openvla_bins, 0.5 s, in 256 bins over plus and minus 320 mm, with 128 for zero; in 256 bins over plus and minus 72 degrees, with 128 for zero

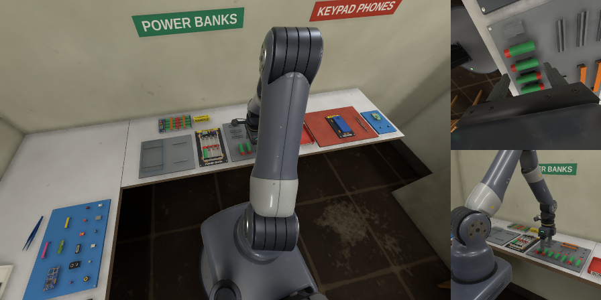R 122 -32 847, 0 56 83, -20 -81 55, 74. Base. Camera 1525, 0 -56 -83

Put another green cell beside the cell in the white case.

139 129 132 128 128 128 171 128 128 128
